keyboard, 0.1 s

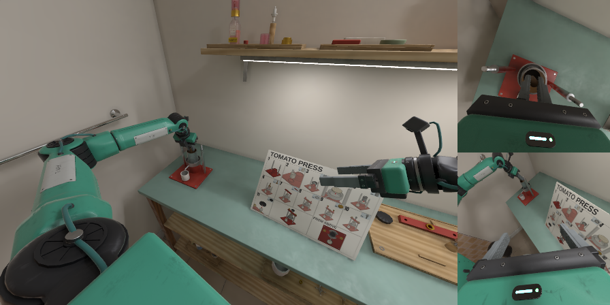R 269 272 279, -60 58 56, 78 25 57, 110. L -214 488 718, 9 93 36, 97 0 -24, 15. Base. Camera 657, 0 58 81, 100 0 0

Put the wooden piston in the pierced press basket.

L> z10
